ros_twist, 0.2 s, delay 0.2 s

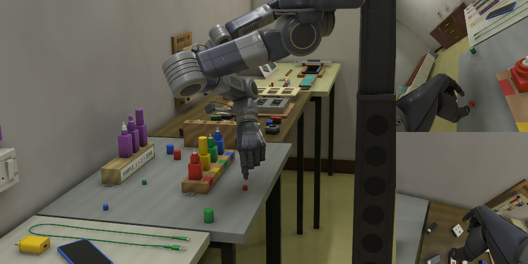R 539 -371 170, 0 1 -100, 88 -48 0, 47, tips 15 4 124, 15 89 125, 6 43 74, -10 40 66, -22 39 60. L 228 184 52, 0 0 -100, 34 -94 0, 13, tips 15 -27 125, 16 -67 125, 7 -44 74, -10 -40 66, -21 -39 59. Base. Camera -116 1641 576, 30 -92 -26, -95 -30 -4

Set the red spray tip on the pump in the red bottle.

right_twist: {linear: {x: 0.000, y: 0.000, z: 0.000}, angular: {x: 0.00, y: 0.00, z: 0.00}}
right_gripper: {position: 0.047}
right_thumb: {thumb_x: 0.000, thumb_y: 0.000, thumb_z: 0.000}
right_index: {index_x: 0.000, index_y: 0.000, index_z: 0.000}
right_middle: {middle_x: 0.000, middle_y: 0.000, middle_z: 0.000}
right_ring: {ring_x: 0.000, ring_y: 0.000, ring_z: 0.000}
right_little: {little_x: 0.000, little_y: 0.000, little_z: 0.000}
left_twist: {linear: {x: 0.000, y: -0.001, z: -0.070}, angular: {x: 0.00, y: 0.00, z: 0.00}}
left_gripper: {position: 0.013}
left_thumb: {thumb_x: 0.000, thumb_y: 0.000, thumb_z: 0.000}
left_index: {index_x: 0.000, index_y: 0.000, index_z: 0.000}
left_middle: {middle_x: 0.000, middle_y: 0.000, middle_z: 0.000}
left_ring: {ring_x: 0.000, ring_y: 0.000, ring_z: 0.000}
left_little: {little_x: 0.000, little_y: 0.000, little_z: 0.000}
cmd_vel: {linear: {x: 0.000, y: 0.000}, angular: {z: 0.00}}
